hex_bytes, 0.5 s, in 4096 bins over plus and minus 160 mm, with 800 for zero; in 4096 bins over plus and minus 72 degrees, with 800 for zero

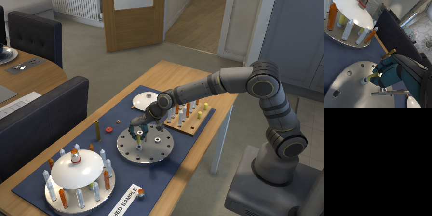R -62 688 750, 1 100 0, -98 1 22, 11, tips 13 28 104, 20 50 105, 6 52 105. Base. Camera 1607, 2 59 81, 100 -4 0

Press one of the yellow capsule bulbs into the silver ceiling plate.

800800800800800800FFF800800800800800800800800800800800800
